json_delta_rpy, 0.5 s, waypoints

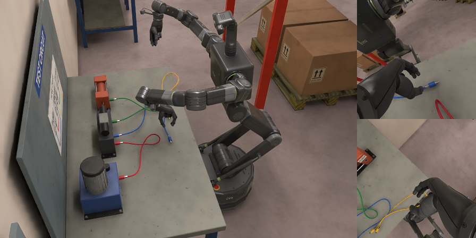R 388 -357 1113, 4 69 -72, 19 -72 -67, 31, tips 15 24 124, 24 70 126, 6 70 125, -10 40 66, -21 39 59. L 422 219 948, -5 20 -98, 100 9 -3, 31, tips 14 -24 125, 23 -70 126, 7 -70 126, -10 -40 66, -22 -39 60. Base. Camera 687 1601 2264, -17 -72 -67, -98 22 1

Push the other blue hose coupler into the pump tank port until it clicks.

{"right": {"position": {"x": 0.0, "y": -0.1, "z": -0.1}, "rotation": {"roll": -0.7, "pitch": -0.2, "yaw": -0.6}, "grip": 0.33, "thumb": {"thumb_x": 0.1, "thumb_y": -0.7, "thumb_z": 0.1}, "index": {"index_x": -0.5, "index_y": -0.1, "index_z": 0.0}, "middle": {"middle_x": -0.7, "middle_y": -0.2, "middle_z": 0.0}, "ring": {"ring_x": 0.0, "ring_y": 0.0, "ring_z": 0.1}, "little": {"little_x": 0.4, "little_y": 0.1, "little_z": -0.4}}, "left": {"position": {"x": -2.4, "y": 17.2, "z": -73.1}, "rotation": {"roll": -0.3, "pitch": -0.1, "yaw": -3.1}, "thumb": {"thumb_x": 0.1, "thumb_y": 0.6, "thumb_z": 0.0}, "index": {"index_x": -0.3, "index_y": 0.4, "index_z": 0.0}, "middle": {"middle_x": 0.0, "middle_y": -0.1, "middle_z": 0.0}, "ring": {"ring_x": 0.0, "ring_y": -0.2, "ring_z": 0.0}, "little": {"little_x": 0.2, "little_y": 0.0, "little_z": 0.0}}, "base": {"forward": 0.0, "left": -0.2, "turn_left": 0.0}}
